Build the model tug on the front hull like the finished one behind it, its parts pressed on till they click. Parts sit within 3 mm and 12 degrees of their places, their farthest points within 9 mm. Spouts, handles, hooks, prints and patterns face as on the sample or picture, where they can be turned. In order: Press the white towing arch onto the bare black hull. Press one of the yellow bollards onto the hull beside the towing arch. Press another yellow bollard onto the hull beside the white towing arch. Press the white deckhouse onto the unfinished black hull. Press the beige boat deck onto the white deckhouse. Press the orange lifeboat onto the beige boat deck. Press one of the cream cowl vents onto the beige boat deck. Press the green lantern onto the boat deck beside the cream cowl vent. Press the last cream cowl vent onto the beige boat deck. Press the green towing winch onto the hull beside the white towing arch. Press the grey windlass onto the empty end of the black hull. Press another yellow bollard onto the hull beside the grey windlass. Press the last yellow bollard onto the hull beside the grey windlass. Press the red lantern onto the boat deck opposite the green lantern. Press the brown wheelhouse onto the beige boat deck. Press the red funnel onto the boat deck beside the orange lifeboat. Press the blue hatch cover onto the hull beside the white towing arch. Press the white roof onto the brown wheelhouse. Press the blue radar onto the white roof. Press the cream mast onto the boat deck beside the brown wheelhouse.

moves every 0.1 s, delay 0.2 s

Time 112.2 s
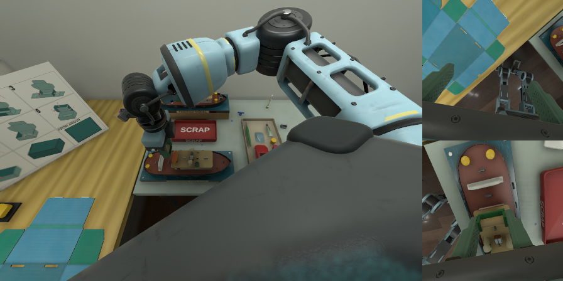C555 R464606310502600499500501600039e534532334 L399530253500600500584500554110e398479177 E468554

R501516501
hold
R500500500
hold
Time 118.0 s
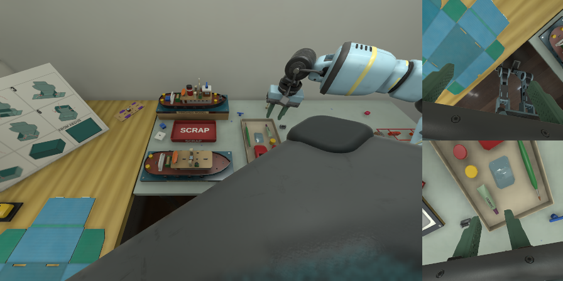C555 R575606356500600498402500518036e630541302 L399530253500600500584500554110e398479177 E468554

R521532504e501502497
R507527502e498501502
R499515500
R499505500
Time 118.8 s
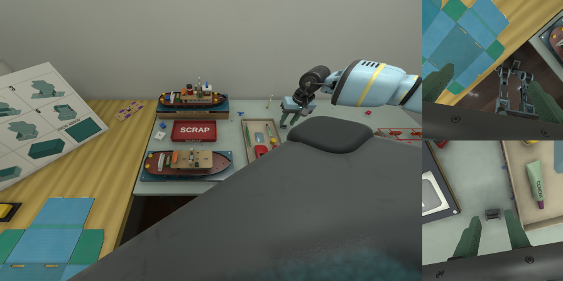C555 R589620359500600499400500508036e631543300 L399530253500600500584500554110e398479177 E468554

R501514504500507500500
R501510502
R500506500
R500502500
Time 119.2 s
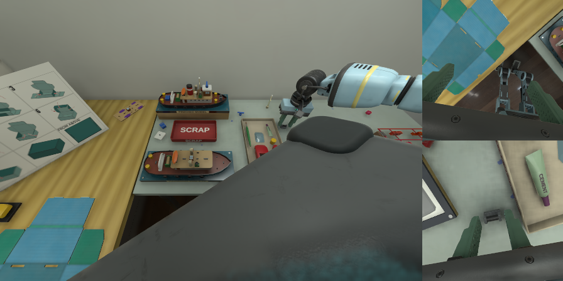C555 R589626360501600498401501516036e630542302 L399530253500600500584500554110e398479177 E468554

hold
R500500500500500500495
hold
hold
R500500500500500500495
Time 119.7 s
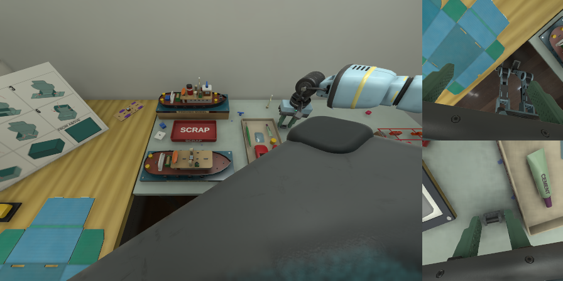C555 R589626360501600498401501516031e630542302 L399530253500600500584500554110e398479177 E468554

hold
R500500500500500500495
hold
hold
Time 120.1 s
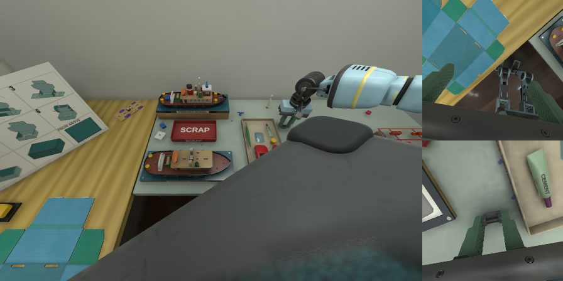C555 R589626360501600498401501516025e630542302 L399530253500600500584500554110e398479177 E468554

hold
R500500500500500500495
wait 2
R500490500
R499478500
R490466498500501500500
R477460494500503500500
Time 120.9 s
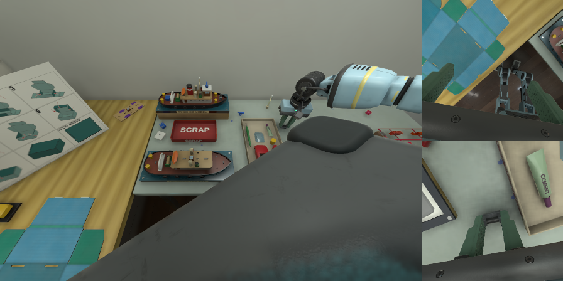C555 R589623360501600499401501516024e631542301 L399530253500600500584500554110e398479176 E468554

R459470490500507500500
R445484487500511500500
R439491486500513500500
R438492485500514500500
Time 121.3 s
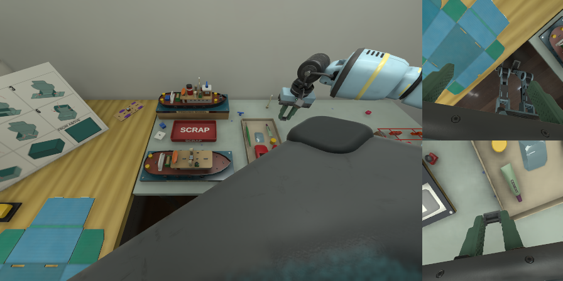C555 R573609357501600499403501526024e628541305 L399530253500600500584500554110e398479177 E468554

R439492484499515500500e470489533
R439493483499516501500e465487532
R440491484500516501500e461486531
R440493481500516500500
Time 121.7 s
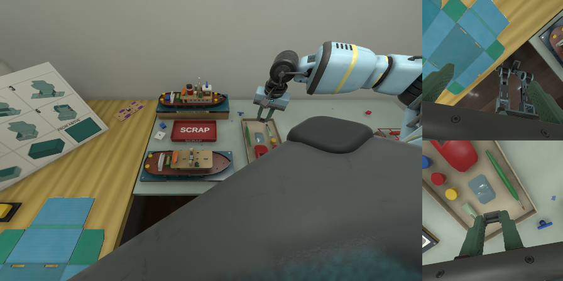C555 R550606351501600499410502544024e615536319 L399530253500600500584500554110e398479177 E468554

R441492480500515500500
R441491477500515501500
R443492475500516501500
R444492474500516501500e446491517
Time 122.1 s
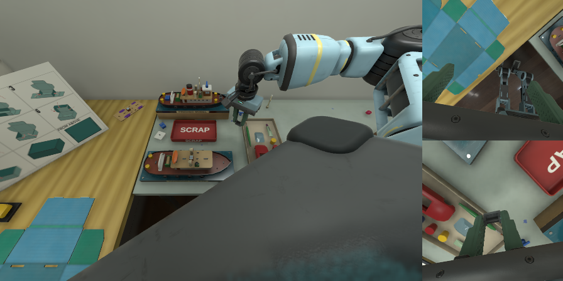C555 R524602343501600499423502563024e595532331 L399530253500600500584500554110e398479177 E468554

R444492474500515500500e443488513
R443492474500515500500e440489509
R442492474500515501500
R443494475500515501500
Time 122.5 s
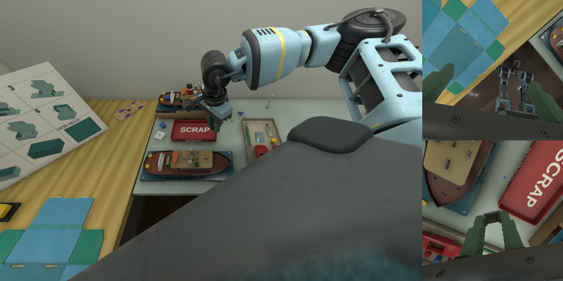C555 R495599331501600499441501581024e570528338 L399530254500600500584500554110e398479177 E468554

R444492477500512501500
R448494478500509500500
R460496483500505500500
R473497488e474496493
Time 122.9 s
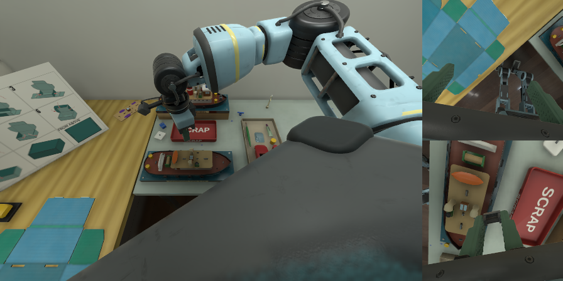C555 R471596320502600499457501590024e545527336 L399530253500600500584500554110e398479177 E468554

R487498494
hold
hold
hold
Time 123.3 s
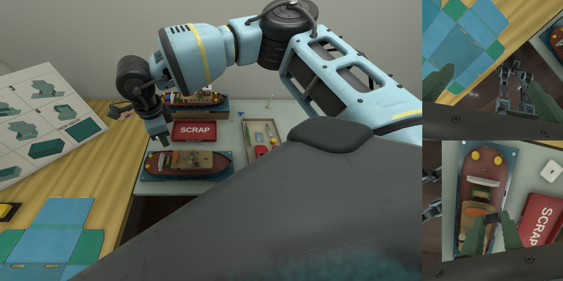C555 R464594317501600499459501591024e537526334 L399530253500600500584500554110e398479177 E468554

hold
hold
B499500496
B495501485
B491503469
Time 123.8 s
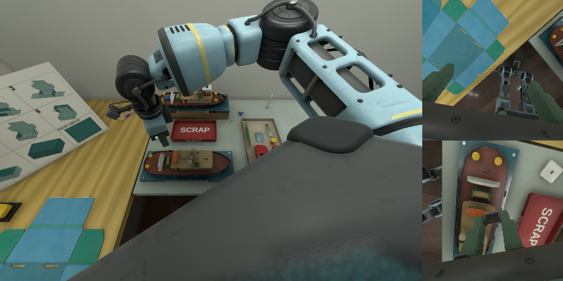C555 R464595317501600499459501591024e538526334 L399530253500600500584500554110e398479176 E468554

B486505454
B483507442
B480507435
B480508431
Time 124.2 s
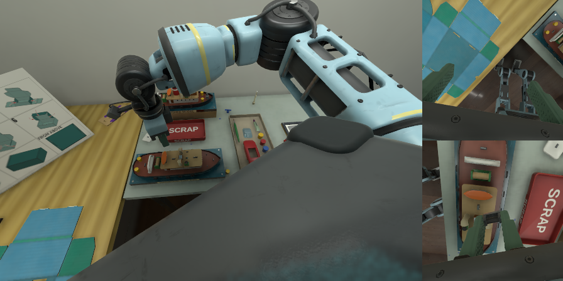C555 R464595317501600499459501591024e538526334 L399530253500600500584500554110e398479177 E468554

B480508432
B482507438
B484506446
B488504458
